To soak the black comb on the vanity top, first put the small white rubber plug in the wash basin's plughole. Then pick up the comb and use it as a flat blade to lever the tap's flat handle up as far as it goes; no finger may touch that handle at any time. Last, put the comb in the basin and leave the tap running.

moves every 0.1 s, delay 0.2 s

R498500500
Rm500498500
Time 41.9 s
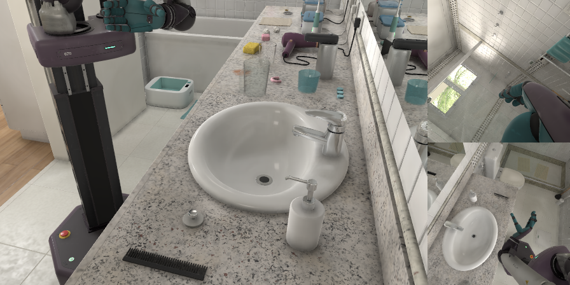C532 R457542454512485402401487490096t515488623i521606624m504606625r487607622l472604602e451479535

Ri498500500m500481499r500489501l500498501
R499499500i496500500m500456485r500458494l502476507
Ri495500500m502446462r502437467l506446496
Rm502460457r503451448l507440468
Ri498500500m502484470l505463455
Rl501490466
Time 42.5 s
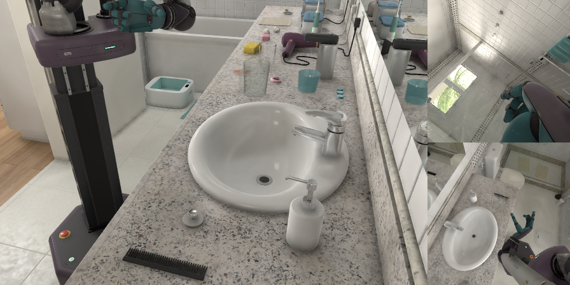C532 R457542453512485402401486490076t515488623i517605624m505552598r489549601l476561605e451479535

Rm500499494l500500486
Rm500500496r500500498l500502495
R498500500500500499500m500500497r500501496l500501497
R495503499501501497500
R492507497502503494500r500500498
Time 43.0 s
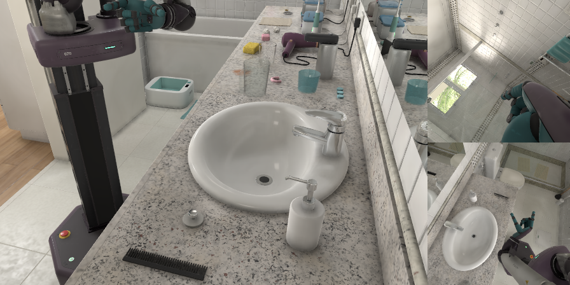C532 R457542453512485402401486490072t515488623i515606624m506544575r490540570l479539561e451479535

R487513495503505489500r500500499
R482519494503508484500
R476526494504511478500
R473533494504514472500e504502488
R470540496504518467500e504502486
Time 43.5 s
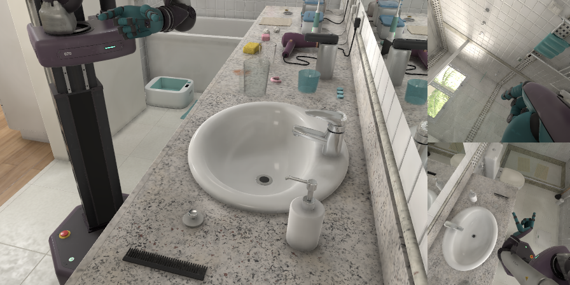C532 R453546452504487401400499496072t515488623i515606624m506544575r490540566l478539560e451479533

R469547499502522462500e505502483
R471553503500527457500e505501479
R475559508498532452500e504501476
R482564512495537448500
R492567515491543445500
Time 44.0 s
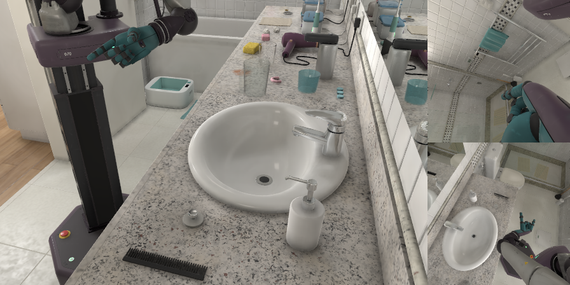C532 R440564451472495404415547523072t515488623i515606624m506544575r490540566l478539560e454480527

R505567516487549443500
R519566515484555443500
R534562510482560442500
R549557502481565443500
R562549491480570443500
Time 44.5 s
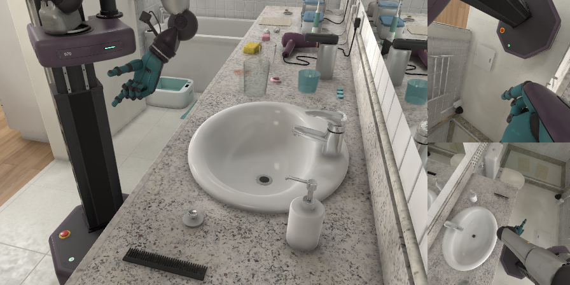C532 R438593458426524438495591542072t515488623i515606624m506544575r490540566l478539560e455481516

R573540479480573444500
R580530467481575445500
R582520456482576446500
R578509447483575447500
R568500442484574450500
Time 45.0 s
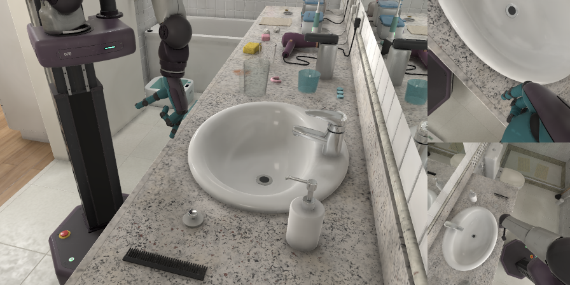C532 R466613455435576500574563477072t515488623i515606624m506544575r490540566l478539560e454482502

R555493440485570454500
R539490442487567458500
R523488445488563462500e494508473
R508487449489560466500e493507473
R494487455490556471500e492507474
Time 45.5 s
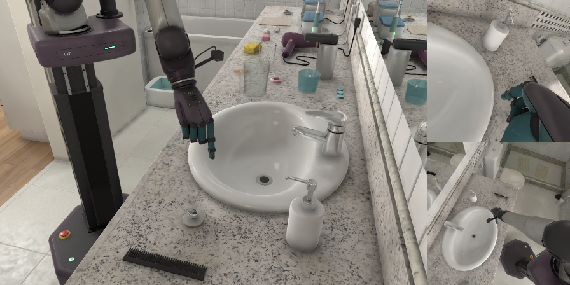C532 R494614433507599512535509407072t515488623i515606624m506544575r490540566l478539560e453485491

R483489461491552475500e494507478
R475491468492548479500e495507481
R470493475492544482500e496507484
R468494482493540485500e497507486
R469496487494535488500e497506488
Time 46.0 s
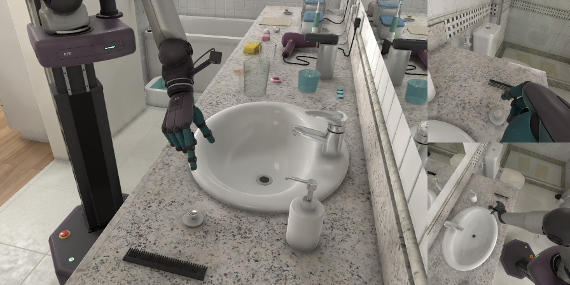C532 R492609414542588480462497408072t515488623i515606624m506544575r490540566l478539560e450487482

R472496492495529491500e497505490
R476497495496523494500e498504492
R481498498497517496500e498503494
R487499499498511498500
R492500500
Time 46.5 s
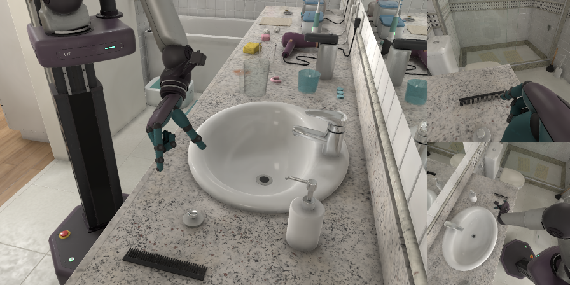C532 R481607409540579455426499433072t515488623i515606624m506544575r490540566l478539560e449489477

R496499500500502499500
R498499500
hold
hold
hold
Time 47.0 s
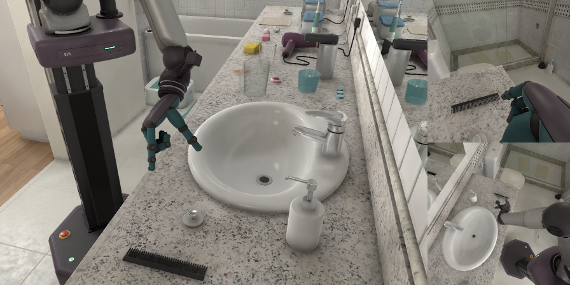C532 R479607408538578451421500439072t515488623i515606624m506544575r490540566l478539560e448490476

hold
R498499501
R497499501
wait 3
R500504499t500504501i500496501
R502509497t500512502i500489502
R503517495t500512501i500487501
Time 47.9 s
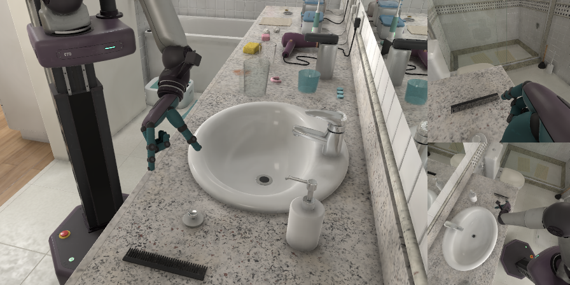C532 R479607408538578451421500439072t515488623i515605624m506544575r490540566l478539560e448490476

R504521493t500512500i500487500
R505524492t500510500i500489500
R505525491t500511500i500488500
R506526491t500512500i500489500
R505525492t500509500i500495500
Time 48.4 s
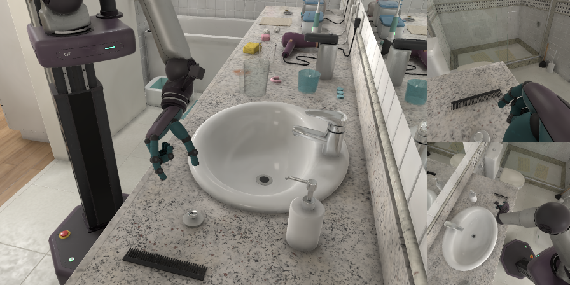C532 R481614406538578451421500439044t515506625i515585625m506544575r490540566l478539560e451495473

R504521493t500502500i500497500
R503516495t500502500
R501510497i500496500l501500499
R500505499t501510498i501488498m500500497r500500498l501500498
Rt500501500i499500500m500499500r500499500l501500500
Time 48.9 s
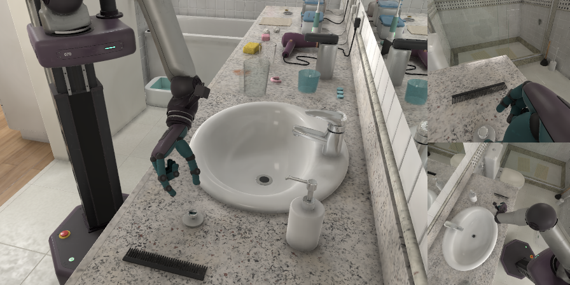C532 R483623403538578451421500439030t515516625i515577625m506544575r490540566l478539560e455504470

R499499500i499504500m500500501
Rr500500501l500500501
hold
R500503499t500503500i500497500
R502509496t500508499i501492500m500500498r500500498l500500498
R505518492499500500500t500503499i500499500m500500499r499500500l500500499
